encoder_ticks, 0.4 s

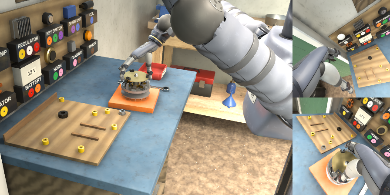R joints 112 60 -111 119 86 -45 42, 497 -154 109, -9 23 -97, 91 42 1, 96, tips 0 10 125, 21 124 112, 3 118 123, -14 118 118, -29 119 90. L joints 125 20 -75 65 -100 104 -132, 579 119 444, 0 0 -100, -100 -9 0, 96, tips 15 12 123, 21 -106 124, 4 -106 125, -13 -107 122, -28 -104 102. Torso joints 604. Base. Camera 331 877 570, 12 -88 -46, -98 -17 6
3322,2734,787,3405,3028,1537,2525,96,0,10,125,21,124,112,3,118,123,-14,118,118,-29,119,90,3472,2281,1189,2793,916,3232,543,96,15,12,123,21,-106,124,4,-106,125,-13,-107,122,-28,-104,102,604,0,0,2048

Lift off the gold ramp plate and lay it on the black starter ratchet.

3362,2709,796,3378,3085,1512,2507,81,0,40,124,21,124,112,3,102,127,-12,102,123,-30,121,88,3471,2281,1189,2793,915,3232,543,96,15,12,123,21,-106,124,4,-106,125,-13,-107,122,-28,-104,102,604,0,0,2048
